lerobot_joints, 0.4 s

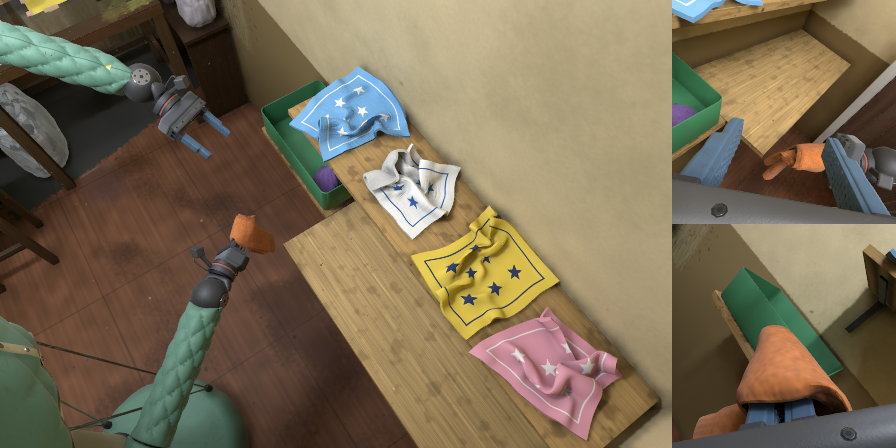R joints -5 -1 -39 99 -12 -10 -49, 613 234 938, 80 60 -7, 37 -40 84, 4. L joints 73 82 -101 115 -32 25 -76, 644 371 1128, 38 -80 -47, -86 -49 15, 70. Torso joints 929. Base. Camera 525 -362 2079, 23 37 -90, 83 -55 -2
{"right_j1.pos": -4.9, "right_j2.pos": -1.1, "right_j3.pos": -39.1, "right_j4.pos": 99.4, "right_j5.pos": -12.2, "right_j6.pos": -10.0, "right_j7.pos": -48.9, "right_grip.pos": 3, "left_j1.pos": 73.2, "left_j2.pos": 82.0, "left_j3.pos": -100.9, "left_j4.pos": 115.4, "left_j5.pos": -31.9, "left_j6.pos": 25.4, "left_j7.pos": -75.9, "left_grip.pos": 64, "t1.pos": 929.3, "forward.pos": 0.0, "left.pos": 0.0, "turn_left.pos": 0.0}

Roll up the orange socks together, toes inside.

{"right_j1.pos": -5.5, "right_j2.pos": -2.2, "right_j3.pos": -38.8, "right_j4.pos": 97.2, "right_j5.pos": -20.7, "right_j6.pos": -9.1, "right_j7.pos": -55.4, "right_grip.pos": 2, "left_j1.pos": 73.2, "left_j2.pos": 82.0, "left_j3.pos": -100.9, "left_j4.pos": 115.4, "left_j5.pos": -31.9, "left_j6.pos": 25.4, "left_j7.pos": -75.9, "left_grip.pos": 64, "t1.pos": 929.3, "forward.pos": 0.1, "left.pos": -0.1, "turn_left.pos": 0.0}
